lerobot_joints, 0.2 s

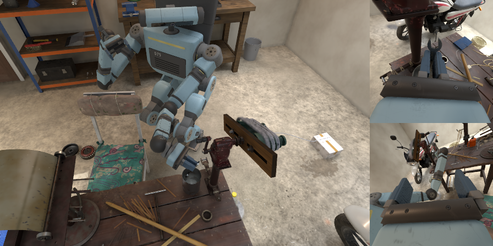R joints 52 12 -19 134 -121 76 30, 452 -60 1173, 44 90 -7, 86 -44 -27, 94. L joints 57 -14 36 72 74 72 58, 720 541 950, -5 97 -25, 100 5 0, 10. Torso joints 137. Camera 1159 767 1731, -59 -36 -73, -52 85 0
{"right_j1.pos": 52.1, "right_j2.pos": 12.4, "right_j3.pos": -19.2, "right_j4.pos": 133.9, "right_j5.pos": -120.6, "right_j6.pos": 76.0, "right_j7.pos": 29.6, "right_grip.pos": 100, "left_j1.pos": 57.0, "left_j2.pos": -14.2, "left_j3.pos": 36.2, "left_j4.pos": 72.1, "left_j5.pos": 74.2, "left_j6.pos": 71.5, "left_j7.pos": 58.3, "left_grip.pos": 11, "t1.pos": 137.5}

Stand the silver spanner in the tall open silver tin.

{"right_j1.pos": 52.1, "right_j2.pos": 12.4, "right_j3.pos": -19.2, "right_j4.pos": 133.9, "right_j5.pos": -120.6, "right_j6.pos": 75.9, "right_j7.pos": 29.6, "right_grip.pos": 100, "left_j1.pos": 56.4, "left_j2.pos": -14.4, "left_j3.pos": 38.5, "left_j4.pos": 71.6, "left_j5.pos": 76.6, "left_j6.pos": 71.4, "left_j7.pos": 59.3, "left_grip.pos": 0, "t1.pos": 137.6}
